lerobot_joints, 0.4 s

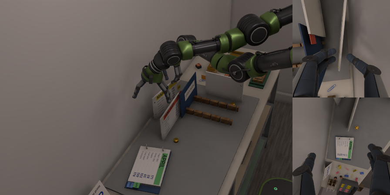R joints -42 71 22 -19 -50 -150, 695 298 315, 8 7 -99, -94 -33 -10, 126, tips 0 -75 145, 12 74 147, -12 74 146. L joints -24 48 45 -22 -55 -165, 759 -14 179, 6 20 -98, 98 -20 2, 26, tips 0 22 145, 12 -21 146, -12 -21 147. Torso joints 738. Base. Camera 97 1275 1243, 42 -65 -63, -88 -47 -10
{"right_j1.pos": -42.2, "right_j2.pos": 71.1, "right_j3.pos": 21.5, "right_j4.pos": -18.9, "right_j5.pos": -49.9, "right_j6.pos": -150.0, "right_grip.pos": 100, "right_thumb_x.pos": 0.0, "right_thumb_y.pos": -75.0, "right_thumb_z.pos": 145.4, "right_index_x.pos": 11.5, "right_index_y.pos": 73.7, "right_index_z.pos": 146.5, "right_middle_x.pos": -11.5, "right_middle_y.pos": 74.3, "right_middle_z.pos": 146.5, "left_j1.pos": -24.3, "left_j2.pos": 48.1, "left_j3.pos": 45.0, "left_j4.pos": -21.8, "left_j5.pos": -55.3, "left_j6.pos": -164.9, "left_grip.pos": 21, "left_thumb_x.pos": 0.0, "left_thumb_y.pos": 22.3, "left_thumb_z.pos": 145.3, "left_index_x.pos": 11.5, "left_index_y.pos": -21.1, "left_index_z.pos": 146.3, "left_middle_x.pos": -11.5, "left_middle_y.pos": -20.7, "left_middle_z.pos": 146.7, "t1.pos": 737.7, "forward.pos": 0.0, "left.pos": 0.0, "turn_left.pos": 0.0}

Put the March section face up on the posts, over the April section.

{"right_j1.pos": -42.2, "right_j2.pos": 71.0, "right_j3.pos": 21.7, "right_j4.pos": -18.9, "right_j5.pos": -50.0, "right_j6.pos": -150.1, "right_grip.pos": 100, "right_thumb_x.pos": 0.0, "right_thumb_y.pos": -74.8, "right_thumb_z.pos": 145.3, "right_index_x.pos": 11.5, "right_index_y.pos": 74.0, "right_index_z.pos": 146.4, "right_middle_x.pos": -11.5, "right_middle_y.pos": 74.3, "right_middle_z.pos": 146.5, "left_j1.pos": -23.6, "left_j2.pos": 50.6, "left_j3.pos": 35.4, "left_j4.pos": -22.5, "left_j5.pos": -49.8, "left_j6.pos": -163.0, "left_grip.pos": 21, "left_thumb_x.pos": 0.0, "left_thumb_y.pos": 22.4, "left_thumb_z.pos": 145.3, "left_index_x.pos": 11.5, "left_index_y.pos": -21.2, "left_index_z.pos": 146.2, "left_middle_x.pos": -11.5, "left_middle_y.pos": -20.8, "left_middle_z.pos": 146.7, "t1.pos": 737.7, "forward.pos": 0.1, "left.pos": -0.2, "turn_left.pos": 0.0}
